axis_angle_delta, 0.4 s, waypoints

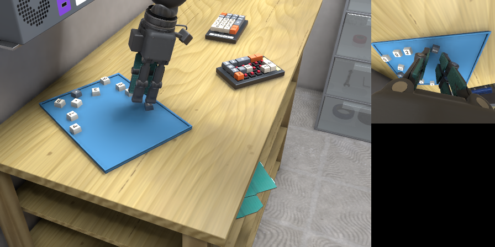R 821 -386 54, 22 14 -96, -52 86 0, 25. Camera 554 317 539, 19 -77 -61, -97 -25 1

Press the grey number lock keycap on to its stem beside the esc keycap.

position: 0.6 0.4 -0.4; rotation: -0.10 -0.60 -0.80 0.7
